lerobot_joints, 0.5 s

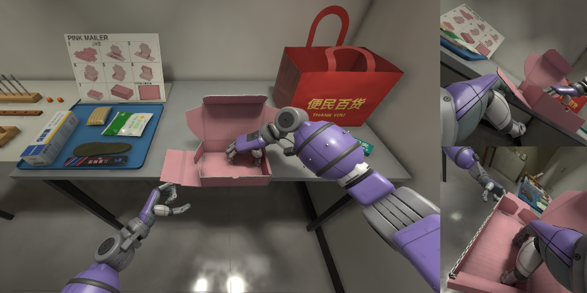R joints 71 29 -44 82 75 -73 -51, 532 -84 777, 1 1 -100, 16 99 1, 70, tips 15 5 124, 21 90 125, 4 90 125, -12 90 121. L joints 8 17 -3 97 127 -30 -44, 423 116 752, 35 -91 -23, -93 -30 -22, 40, tips 15 -9 124, 15 -84 125, 6 -43 74, -10 -40 66. Torso joints 388. Base. Head 0 49. Camera 176 0 1265, 66 0 -75, 0 -100 0
{"right_j1.pos": 71.0, "right_j2.pos": 29.3, "right_j3.pos": -43.9, "right_j4.pos": 82.1, "right_j5.pos": 75.2, "right_j6.pos": -72.6, "right_j7.pos": -51.2, "right_grip.pos": 73, "right_thumb_x.pos": 15.1, "right_thumb_y.pos": 4.5, "right_thumb_z.pos": 124.2, "right_index_x.pos": 20.6, "right_index_y.pos": 89.8, "right_index_z.pos": 125.3, "right_middle_x.pos": 4.0, "right_middle_y.pos": 89.6, "right_middle_z.pos": 125.2, "right_ring_x.pos": -12.0, "right_ring_y.pos": 90.2, "right_ring_z.pos": 121.4, "left_j1.pos": 8.2, "left_j2.pos": 17.2, "left_j3.pos": -3.1, "left_j4.pos": 97.2, "left_j5.pos": 127.1, "left_j6.pos": -30.3, "left_j7.pos": -44.5, "left_grip.pos": 41, "left_thumb_x.pos": 15.0, "left_thumb_y.pos": -9.1, "left_thumb_z.pos": 124.4, "left_index_x.pos": 15.2, "left_index_y.pos": -84.0, "left_index_z.pos": 125.4, "left_middle_x.pos": 6.2, "left_middle_y.pos": -43.2, "left_middle_z.pos": 74.1, "left_ring_x.pos": -9.9, "left_ring_y.pos": -40.3, "left_ring_z.pos": 66.2, "t1.pos": 387.8, "forward.pos": 0.0, "left.pos": 0.0, "turn_left.pos": 0.0, "pan.pos": -0.1, "tilt.pos": 48.7}

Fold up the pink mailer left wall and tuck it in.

{"right_j1.pos": 70.4, "right_j2.pos": 28.7, "right_j3.pos": -44.3, "right_j4.pos": 80.1, "right_j5.pos": 75.2, "right_j6.pos": -71.8, "right_j7.pos": -52.9, "right_grip.pos": 72, "right_thumb_x.pos": 11.0, "right_thumb_y.pos": 8.3, "right_thumb_z.pos": 124.4, "right_index_x.pos": 20.6, "right_index_y.pos": 89.7, "right_index_z.pos": 125.3, "right_middle_x.pos": 2.1, "right_middle_y.pos": 95.3, "right_middle_z.pos": 127.1, "right_ring_x.pos": -12.1, "right_ring_y.pos": 90.1, "right_ring_z.pos": 121.4, "left_j1.pos": 13.5, "left_j2.pos": 33.1, "left_j3.pos": -10.0, "left_j4.pos": 103.8, "left_j5.pos": 117.8, "left_j6.pos": -28.0, "left_j7.pos": -36.5, "left_grip.pos": 41, "left_thumb_x.pos": 15.0, "left_thumb_y.pos": -9.6, "left_thumb_z.pos": 124.4, "left_index_x.pos": 15.4, "left_index_y.pos": -84.1, "left_index_z.pos": 125.4, "left_middle_x.pos": 6.3, "left_middle_y.pos": -43.4, "left_middle_z.pos": 73.9, "left_ring_x.pos": -9.9, "left_ring_y.pos": -40.6, "left_ring_z.pos": 65.5, "t1.pos": 387.4, "forward.pos": 0.0, "left.pos": 0.0, "turn_left.pos": 0.0, "pan.pos": -0.1, "tilt.pos": 48.7}
